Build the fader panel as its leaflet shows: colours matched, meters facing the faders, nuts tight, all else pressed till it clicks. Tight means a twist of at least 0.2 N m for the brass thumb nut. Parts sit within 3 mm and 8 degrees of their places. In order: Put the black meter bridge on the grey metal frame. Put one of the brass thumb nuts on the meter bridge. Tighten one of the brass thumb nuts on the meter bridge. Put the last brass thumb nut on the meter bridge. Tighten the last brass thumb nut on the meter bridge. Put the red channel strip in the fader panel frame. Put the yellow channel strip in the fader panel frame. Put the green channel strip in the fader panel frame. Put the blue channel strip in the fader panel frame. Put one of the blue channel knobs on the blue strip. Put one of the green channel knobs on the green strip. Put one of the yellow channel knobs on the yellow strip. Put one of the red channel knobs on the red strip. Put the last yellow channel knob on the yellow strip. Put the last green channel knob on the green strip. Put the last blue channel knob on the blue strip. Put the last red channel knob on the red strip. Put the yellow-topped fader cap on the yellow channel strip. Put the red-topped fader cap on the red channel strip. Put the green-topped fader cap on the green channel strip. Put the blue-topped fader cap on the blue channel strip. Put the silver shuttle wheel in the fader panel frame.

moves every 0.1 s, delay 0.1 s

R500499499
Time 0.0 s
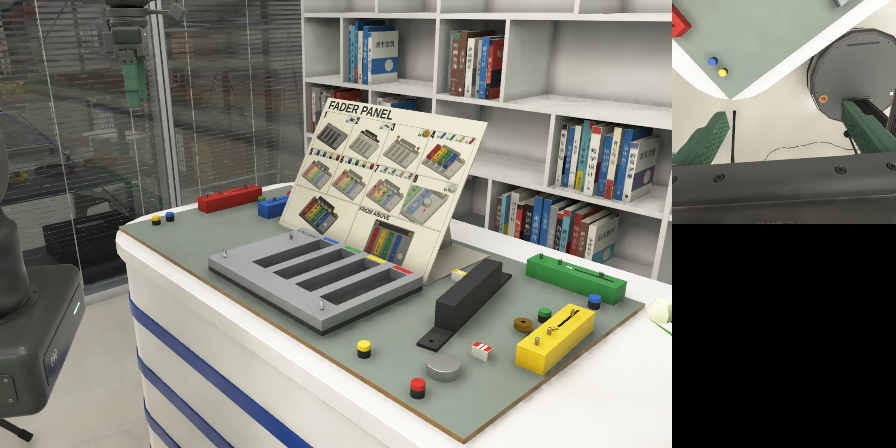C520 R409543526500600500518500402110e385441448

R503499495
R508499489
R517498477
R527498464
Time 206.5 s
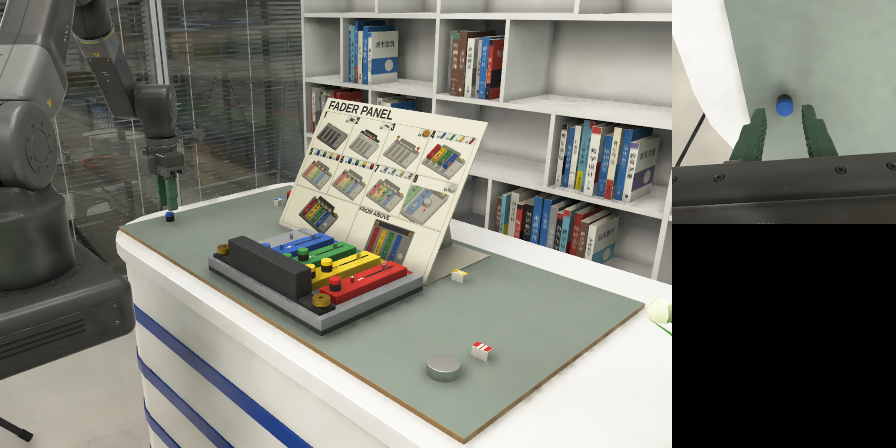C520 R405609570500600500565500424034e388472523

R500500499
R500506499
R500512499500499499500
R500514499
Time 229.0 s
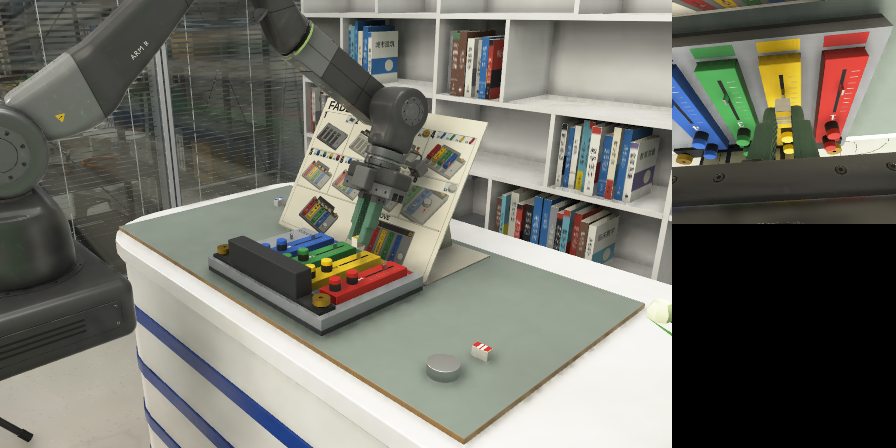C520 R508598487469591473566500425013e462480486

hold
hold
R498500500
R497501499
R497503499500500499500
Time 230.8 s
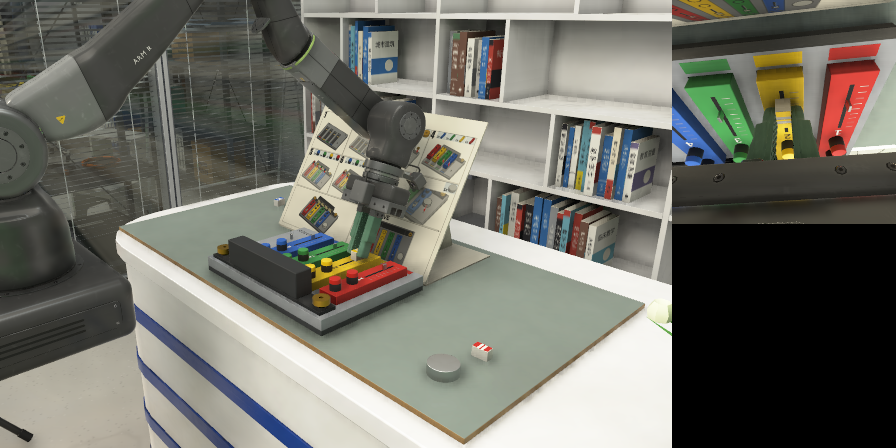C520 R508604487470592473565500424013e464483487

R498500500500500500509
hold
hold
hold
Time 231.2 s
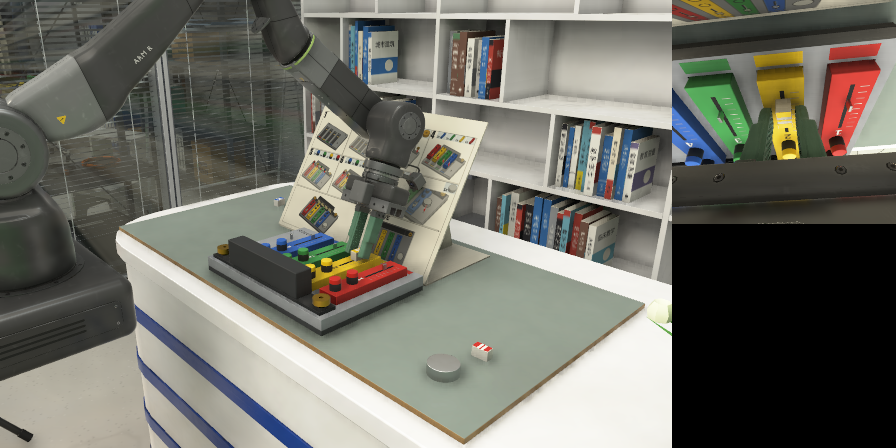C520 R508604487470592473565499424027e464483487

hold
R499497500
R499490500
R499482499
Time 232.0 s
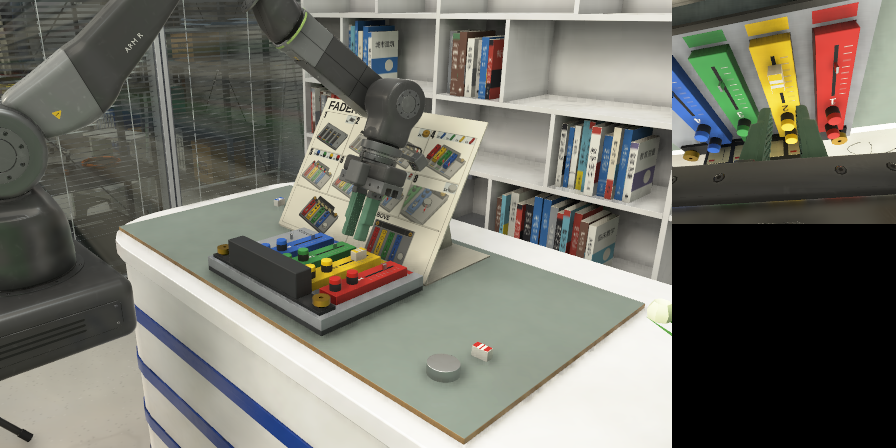C520 R508594480470593482551499414022e461474478

R538510448504538490500
R540510447503538489500
R540509447501538489500
R540509447499538489500
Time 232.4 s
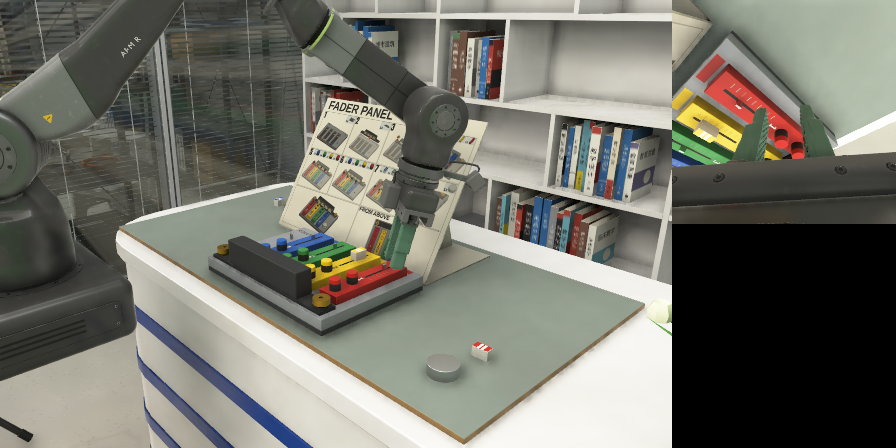C520 R526598457479598501495500400030e469478460

R540509446497538489500
R540509446496537490500
R537511449495534491500
R532514455495530492500
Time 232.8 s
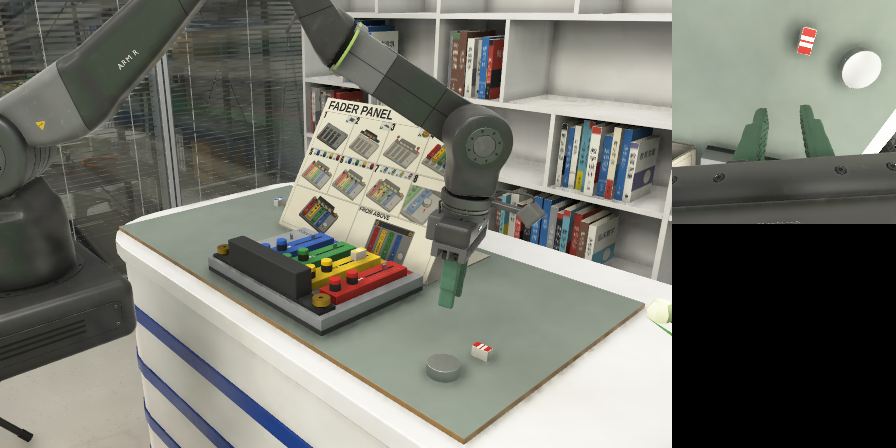C520 R541602437493600504448500414030e474482449

R519517473496519495500
R507517490498507497500
R501510499
hold
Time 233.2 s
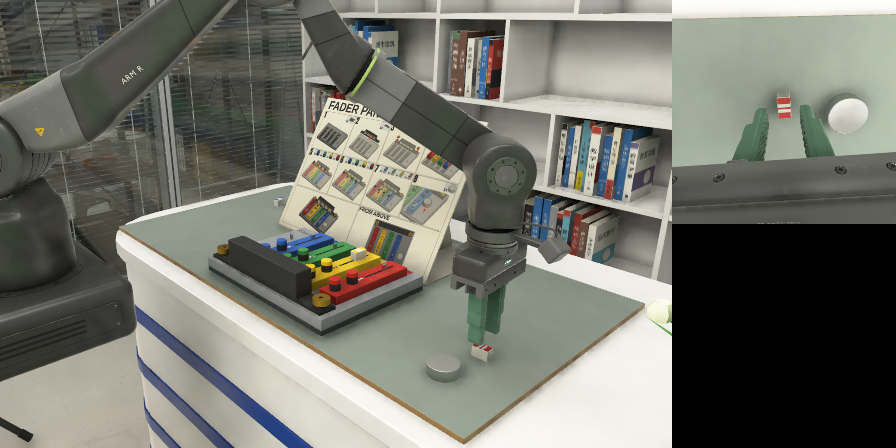C520 R548609426500600500430500429030e479490443

hold
R499499501500500500500
hold
R499503501
R499508501499501500500
R499512501
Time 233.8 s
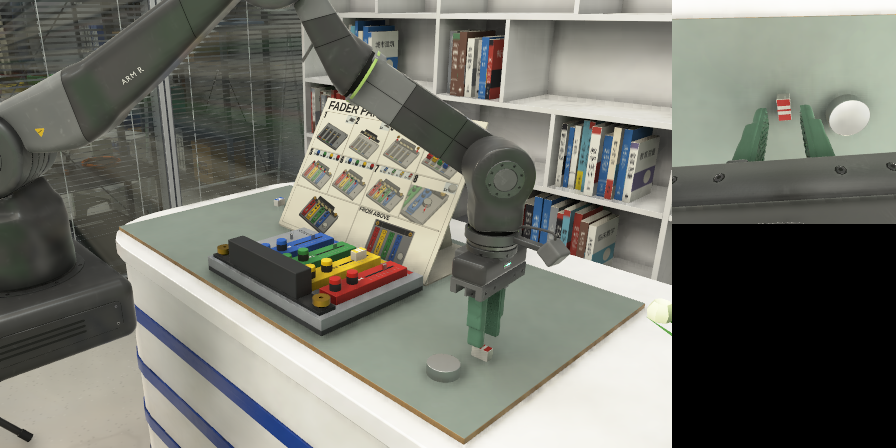C520 R548611427500600500430500429030e480492443

R498512501
R498509500
R499504500
R499500500500500500470
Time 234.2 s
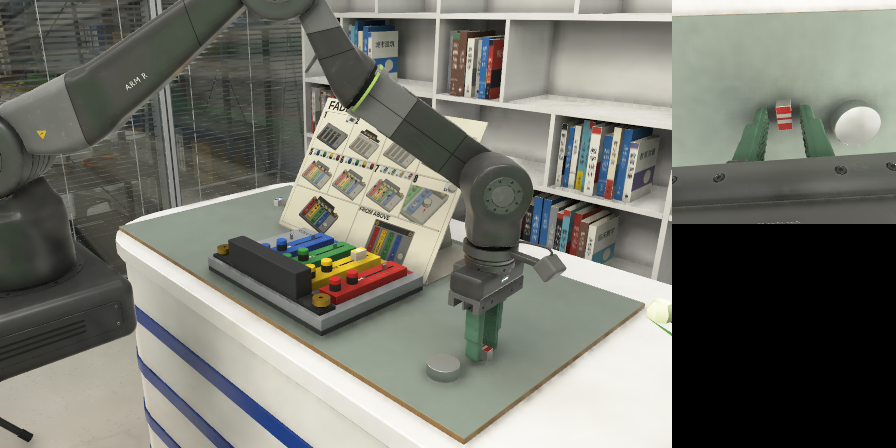C520 R548615427500600499429499430030e482494444

hold
hold
hold
hold
hold
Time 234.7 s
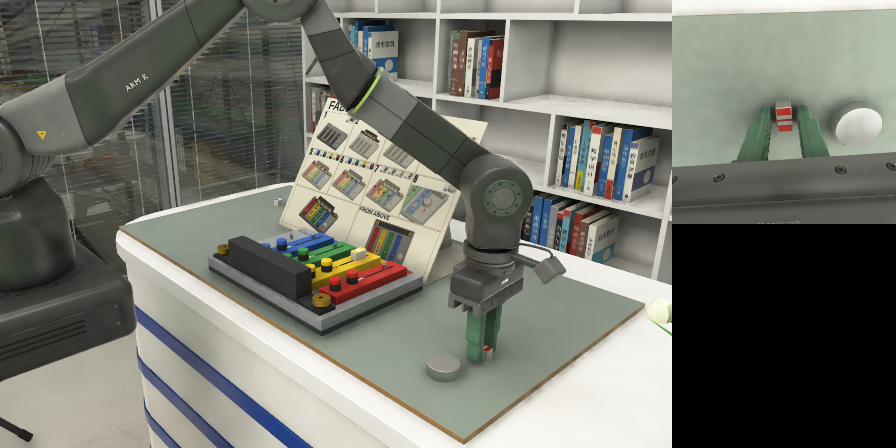C520 R548616427500600499429499430014e482494444

hold
hold
R499495500
R499487500
R496478506500495500500
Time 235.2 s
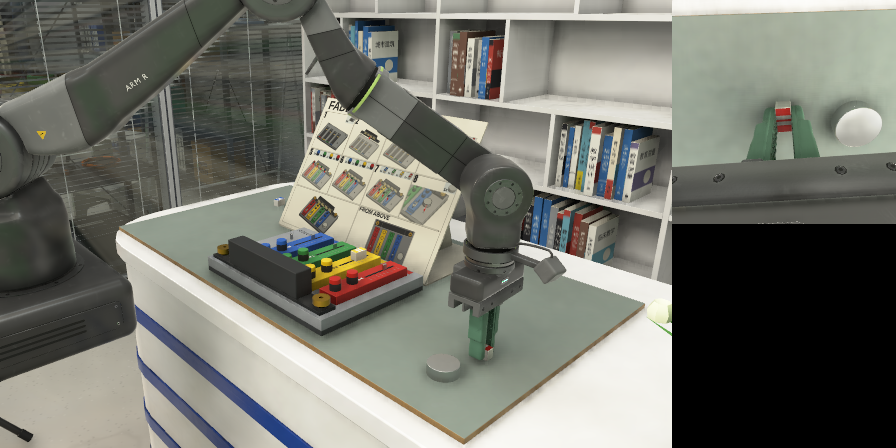C520 R548615427500600499429499430013e482494444

R490470515500486500500
R481470529500475500500
R473477543500463500500
R468484552500455500500
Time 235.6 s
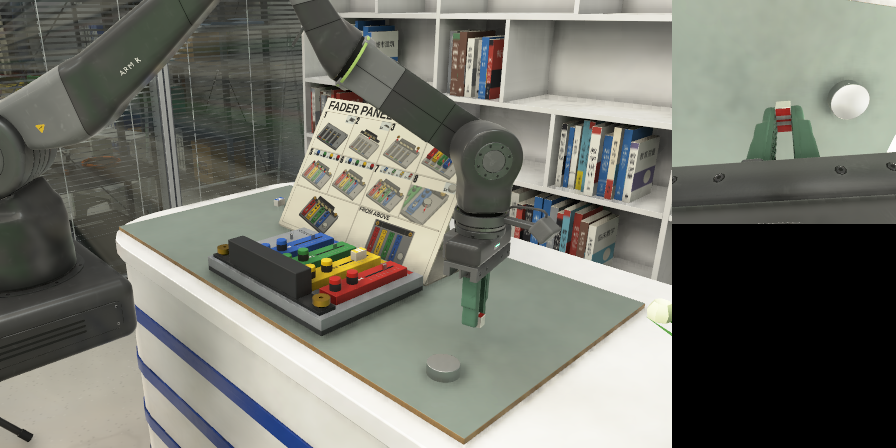C520 R544604433500600499445500416013e476484447

R467486553500453501500
R467487553500453501500
R467487553501453501500
R468490550501456500500
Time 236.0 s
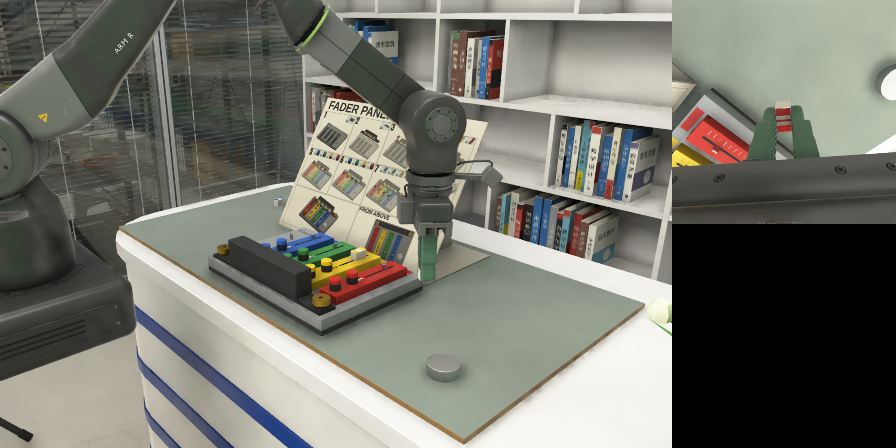C520 R531598456500600499512499401013e465473460

R472497544501461500500
R480506531500472500500
R490513514500487500500
R497512503
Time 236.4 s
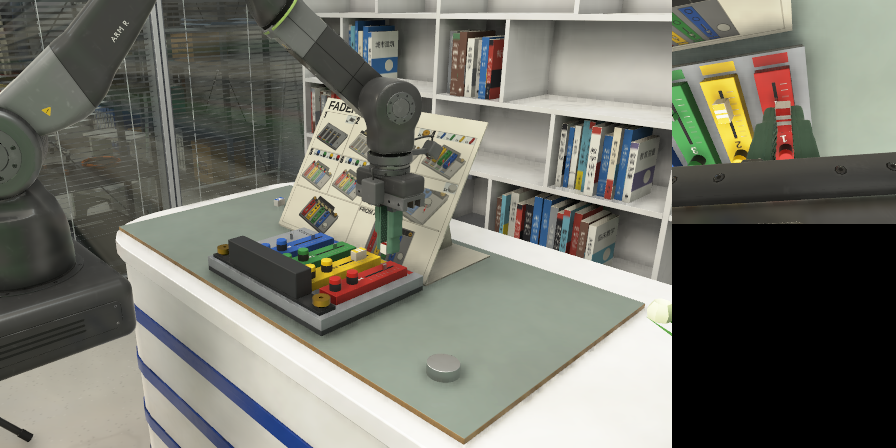C520 R519597475500600499563499423013e458468470

hold
R499500499
R499499500500500500500
hold
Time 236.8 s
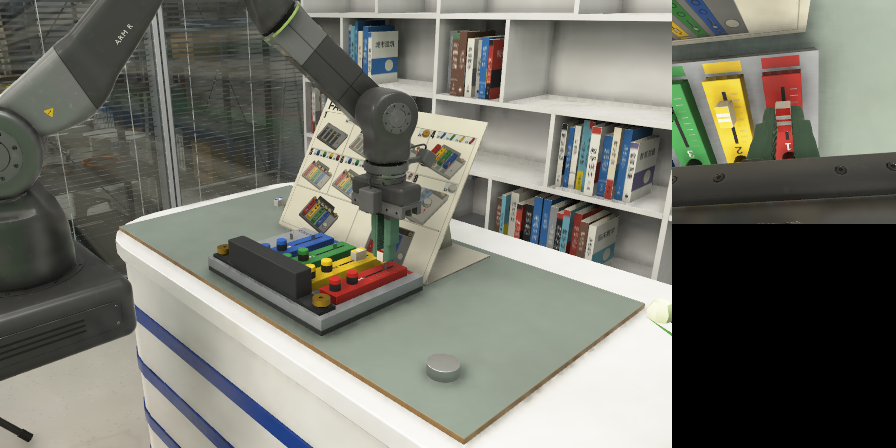C520 R519600476500600500566500424013e459470471

R499501500
R498502499
R498504499
R499505499
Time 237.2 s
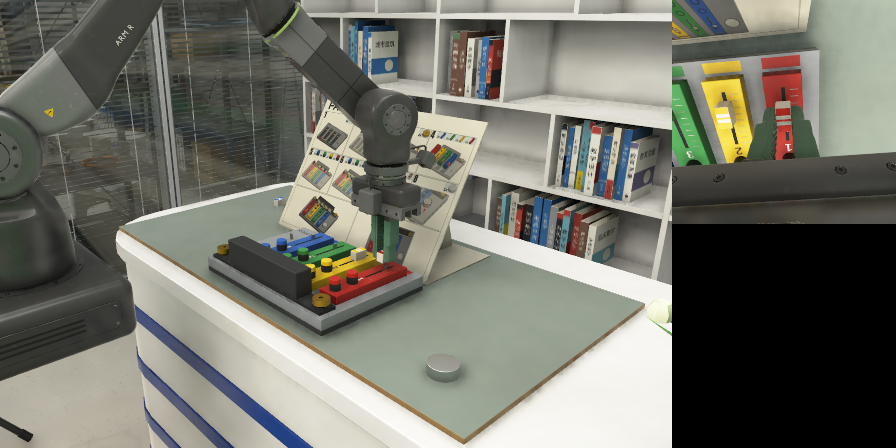C520 R519601476500600500566500425013e460470471

R499505499
R499504500
R499504500
R499505500
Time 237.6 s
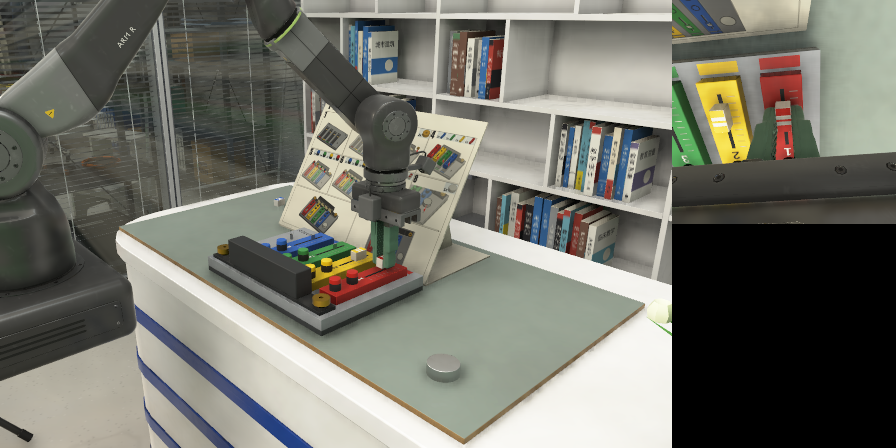C520 R519603475500600500566500425013e461472472

R499505500
R499505500
hold
R499505500
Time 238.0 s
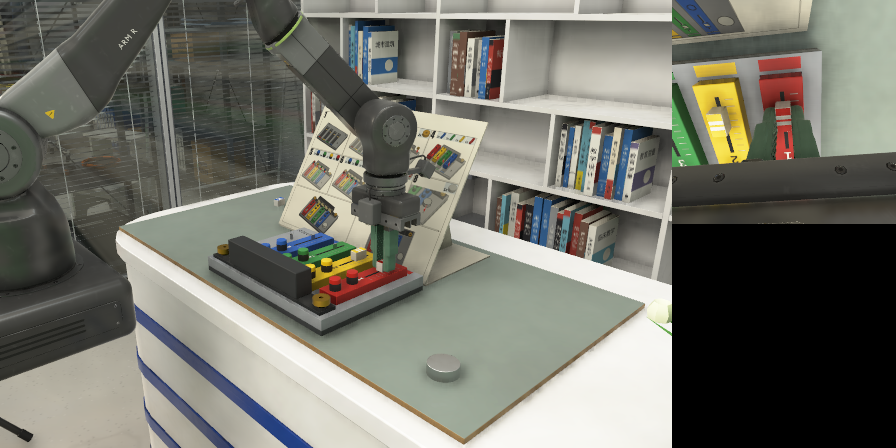C520 R519605475500600500566500425013e462473472

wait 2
R499502500
R499500500500500501514
R499500500500500501509
hold
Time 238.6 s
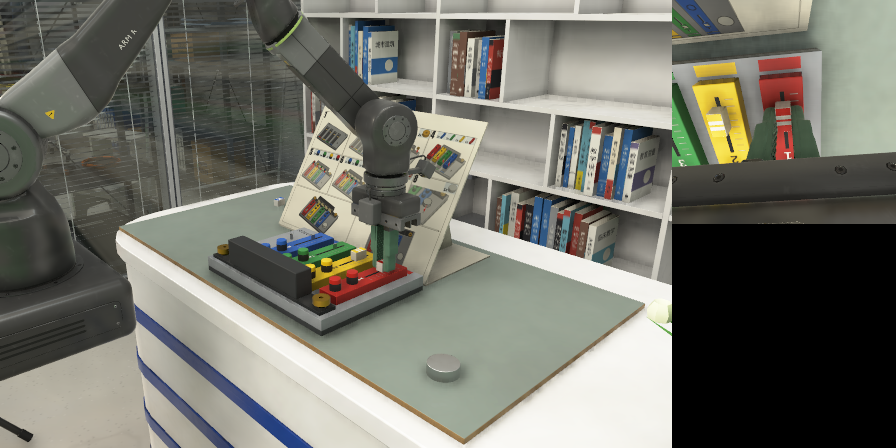C520 R519605475500600500566500424013e462473472

hold
hold
hold
hold
hold
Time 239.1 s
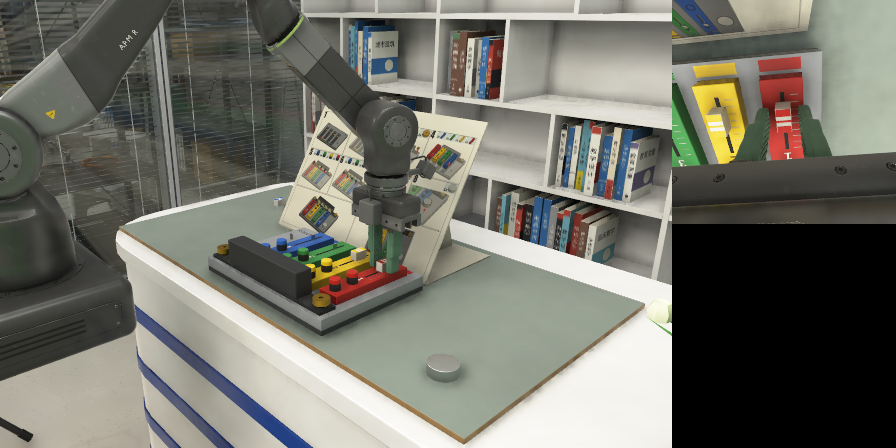C520 R519605475499600500566500425027e462473472

hold
hold
R499497500
R499490500
R498481500
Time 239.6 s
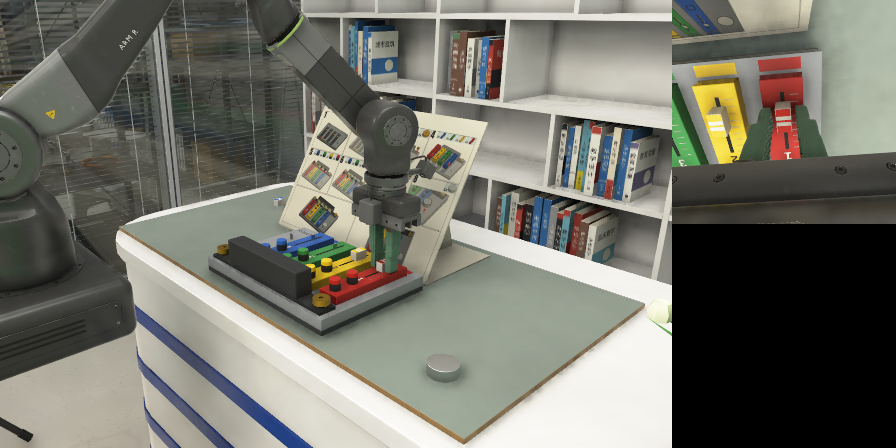C520 R519604475499600500566500425022e461472471

R497470502500499500500
R496460504499497500500
R491455510498494501500
R485457517498490503508
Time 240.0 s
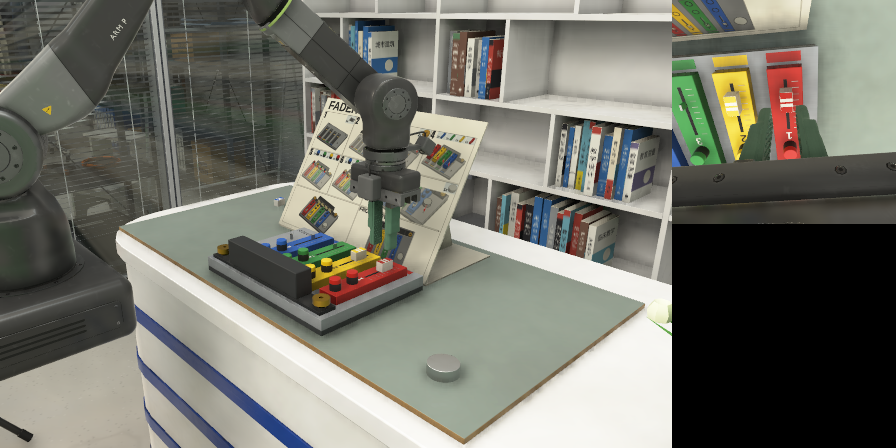C520 R518592476499600499567500426022e455466470

R476465529496483504500
R468475539493477505500
R461487547491473505500
R459495550490471505500
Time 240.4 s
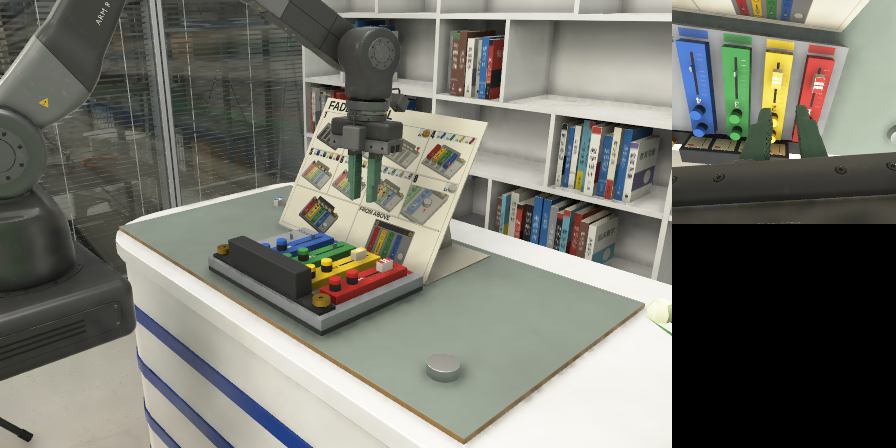C520 R506577491495599490586499448022e441458478

R459499550490470504500
R460499550490470503500
R460499551489470502500
R461499551489470501500
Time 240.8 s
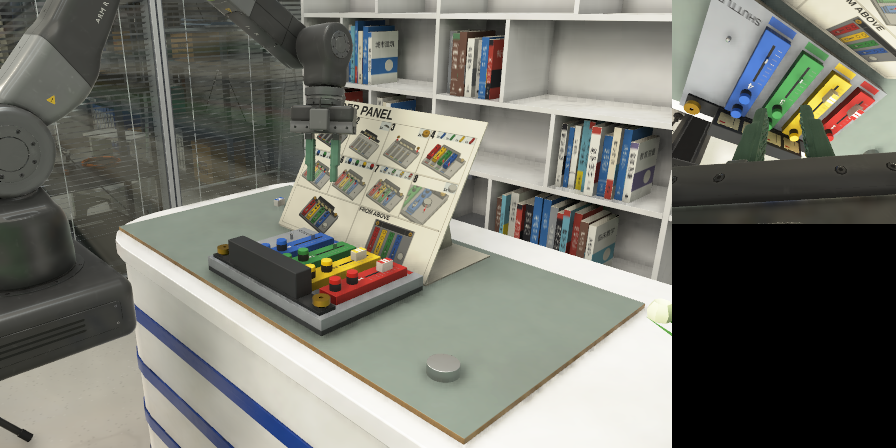C520 R491576510497597475599499486030e433459489

R462499551490470499500
R462499552490470498500
R462498552490470497500
R465499553491470495500
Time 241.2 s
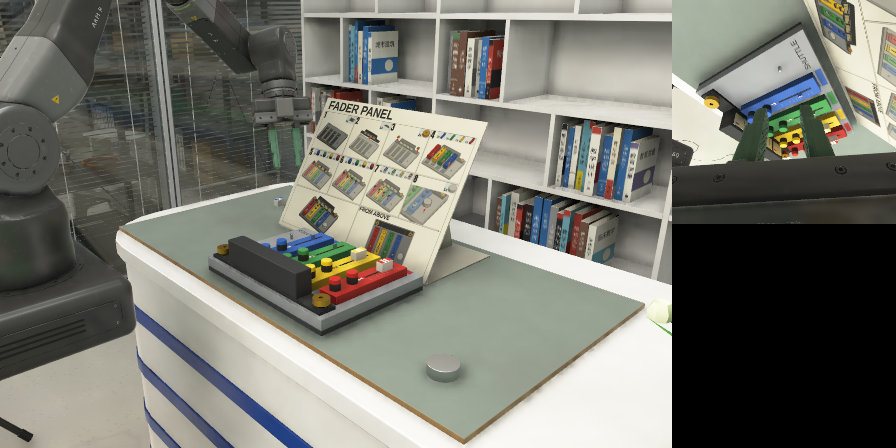C520 R474576533513591461595500532030e420462504

R473498556492471494500
R485499559493474495500
R510499557495482496500
R532502552498491498500
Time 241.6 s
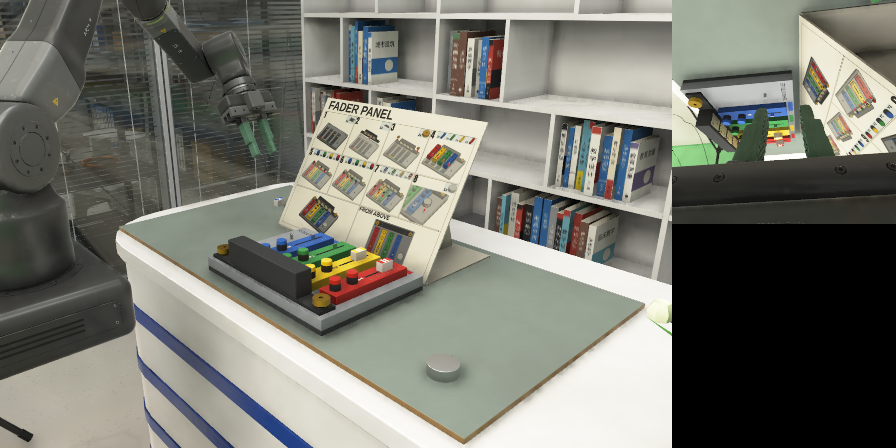C520 R462575558538583460573500569030e408469518

R541510543
R539519534501499500500
R529529522
R518535511
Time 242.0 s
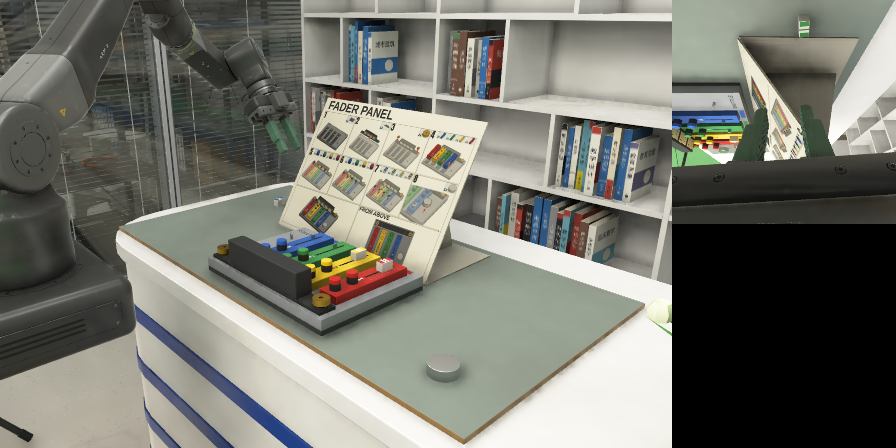C520 R477579578542582461567501575030e414486530

R509536503
R504535500
R501534498
R500532498
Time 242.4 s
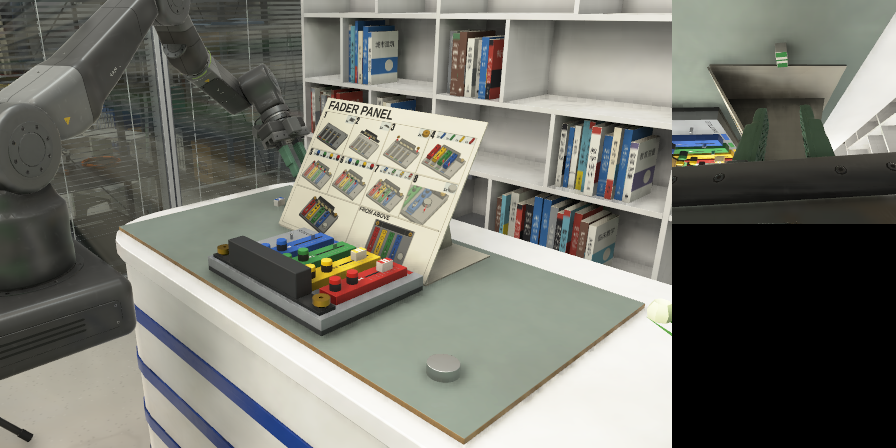C520 R481595582543582461567501575030e418499536

R500527498
R500520499
R501510499
hold
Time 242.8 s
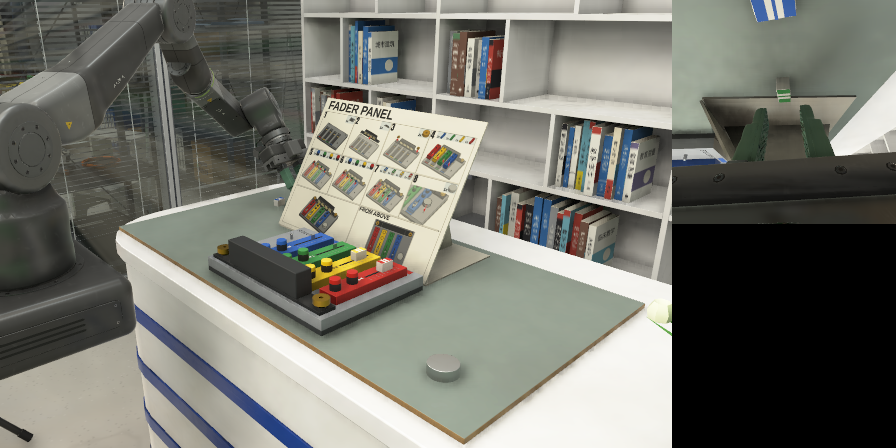C520 R481608582543582461567501575030e420506539

R500499499
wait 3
R500499498
R501498498
R501498498
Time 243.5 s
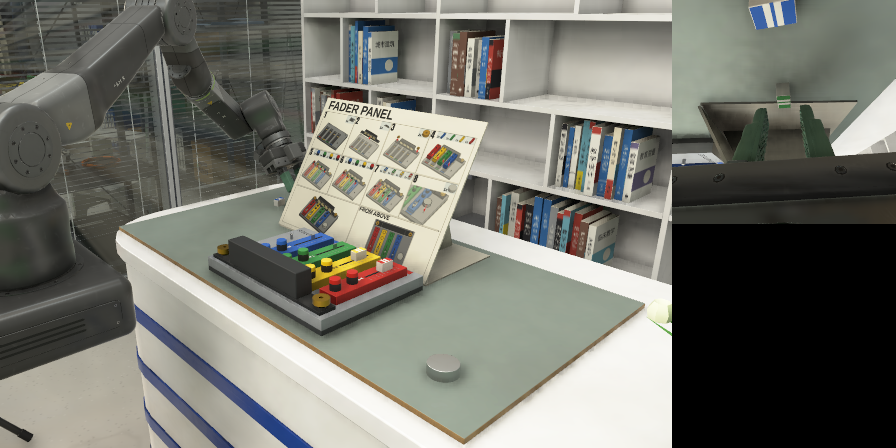C520 R482608581543582462567500575030e420506539

hold
hold
R500505499
R500511499
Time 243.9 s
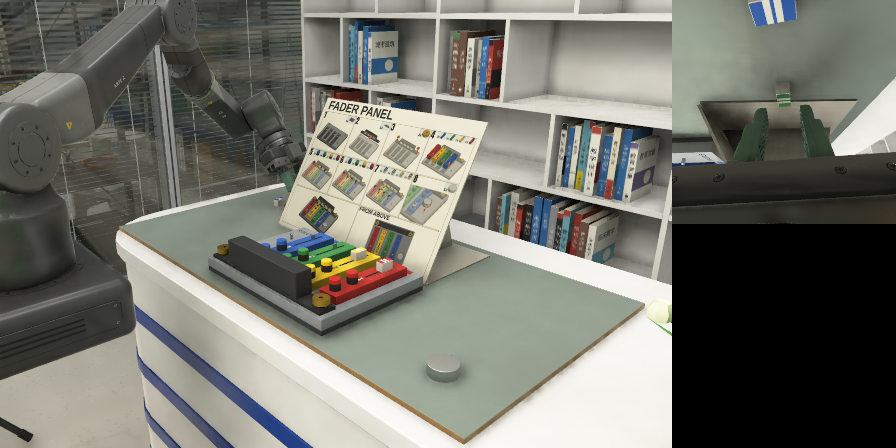C520 R482608581543582462567500575030e420506539

R501514499
R500512498
R500507498
R500501499500500499470
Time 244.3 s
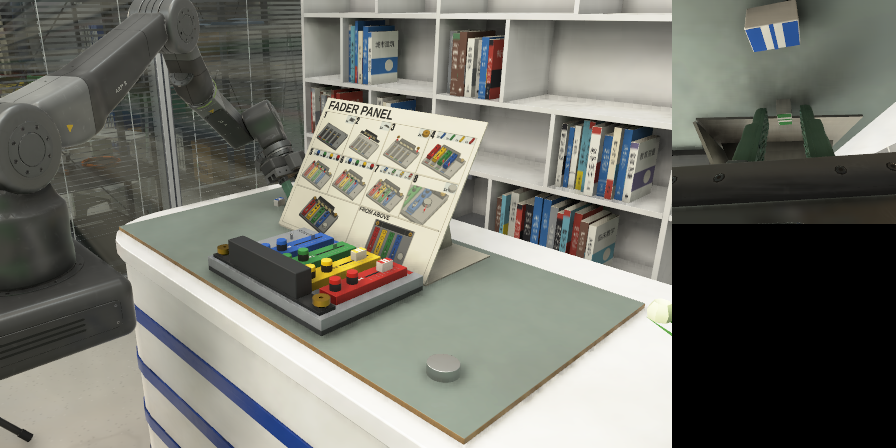C520 R482614581543582462567500575030e420510540

hold
hold
hold
hold
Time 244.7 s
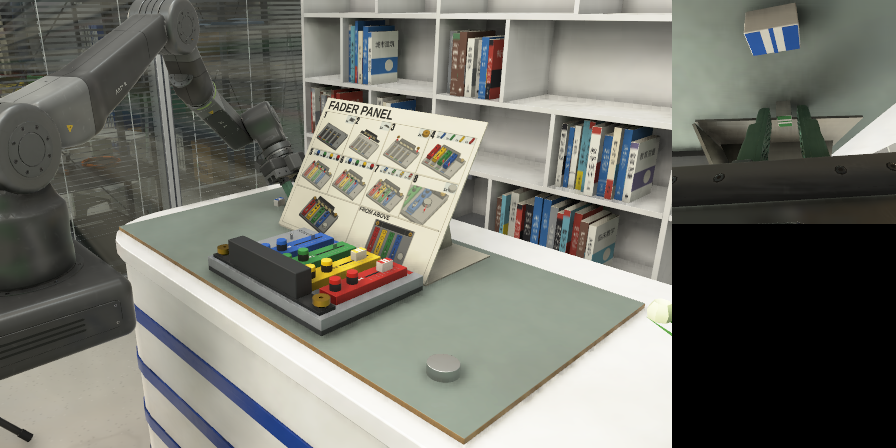C520 R482614581543581461567500575013e420510541

hold
R500498499
R500491499
R498483499
R492473496501502501500
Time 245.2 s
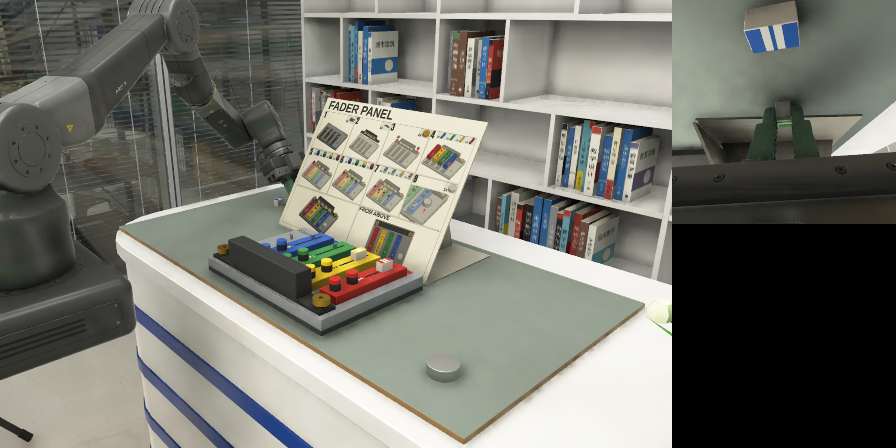C520 R482612581543582461567500575013e420508540

R484468493502503503500
R473472490504505504500
R464480487504507504500
R464484481503508503500
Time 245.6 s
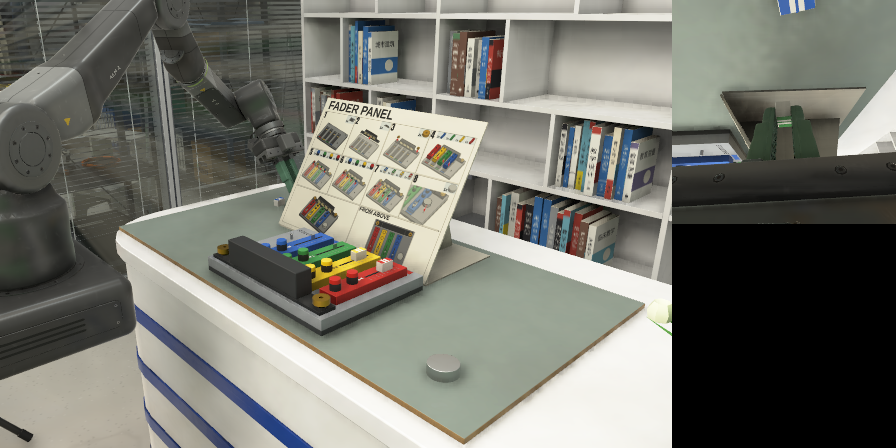C520 R475601579539584463570499572013e417497536

R470485474501508502500
R485489465497507499500
R501493458494508496500
R513496456494513496500
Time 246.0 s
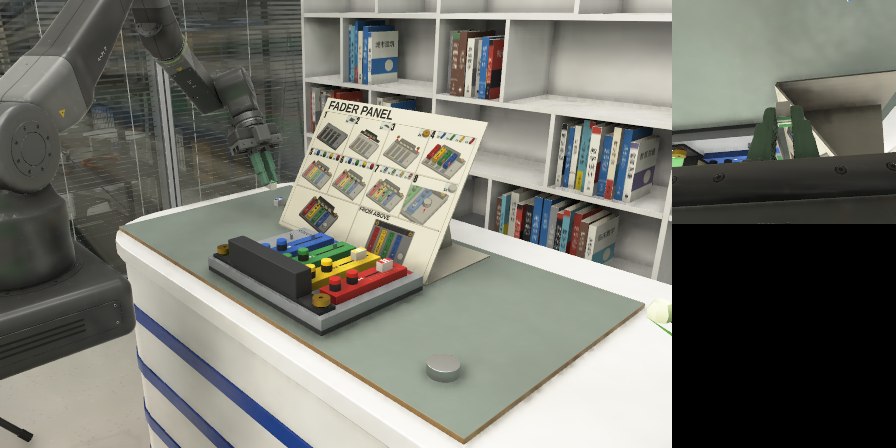C520 R463595568533585460577500564013e411485530

R517497458496519498500
R519498459498523499500
R520497460499525500500
R520497461500526500500
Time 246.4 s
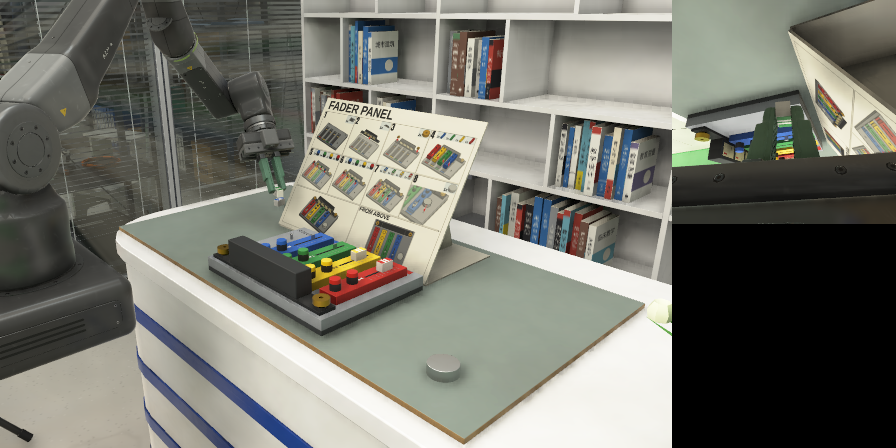C520 R470594550524581447591500541013e419483526

R520497462500526500500
R519497462500526500500
R519498462500526500500
R520498463500526500500
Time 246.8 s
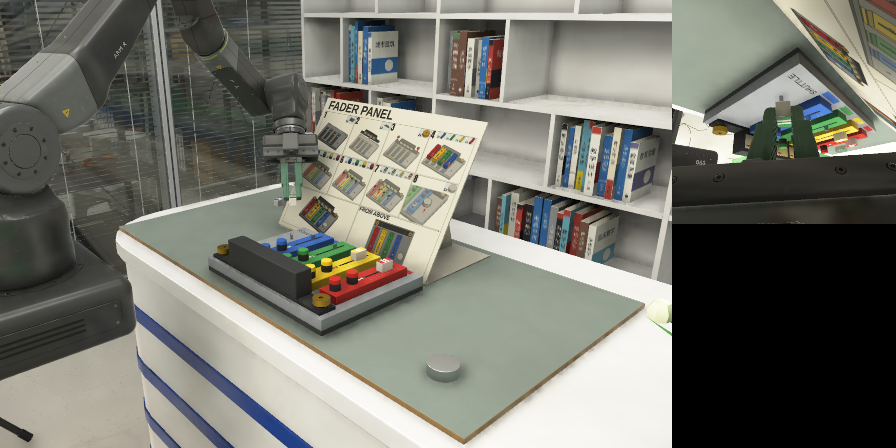C520 R479593534502581442600500503013e431482520

R520497463500526500500
R520497464500525500500
R520498464500525499500
R520498464500526499500
